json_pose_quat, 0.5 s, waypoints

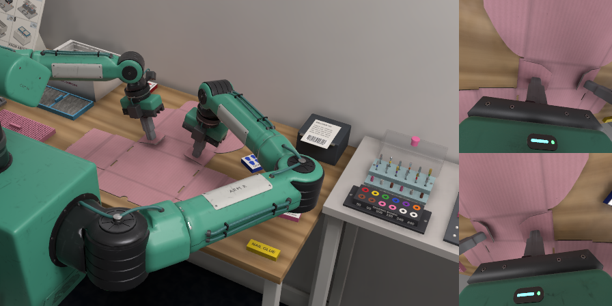R 637 -76 24, -1 26 -97, 0 -97 -26, 0. L 639 77 24, 0 -26 -97, 0 -97 26, 0. Base. Camera -449 -711 993, 71 35 -61, 47 -88 4
{"right": {"position": [0.637, -0.076, 0.024], "rotation": [0.130, -0.992, -0.001, 0.004], "gripper": 0.000}, "left": {"position": [0.639, 0.077, 0.024], "rotation": [0.129, 0.992, 0.002, -0.003], "gripper": 0.000}, "base": [0.000, 0.000, 0.000]}

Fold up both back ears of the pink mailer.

{"right": {"position": [0.617, -0.111, 0.086], "rotation": [0.100, -0.995, -0.001, 0.004]}, "left": {"position": [0.620, 0.111, 0.087], "rotation": [0.103, 0.995, 0.001, -0.002]}}
